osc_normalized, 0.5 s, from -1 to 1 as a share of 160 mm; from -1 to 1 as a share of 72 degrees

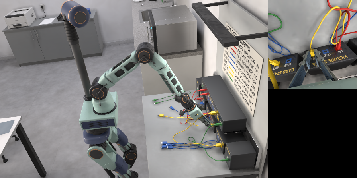R 658 -65 52, 56 2 -83, -2 100 1, 17. Base. Camera 313 -1231 1160, -6 83 -55, 99 -2 -13

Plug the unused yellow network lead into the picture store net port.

[-0.012, 0.001, 0.000, 0.000, 0.000, 0.000, 1.00, 0.000, 0.000, 0.000]
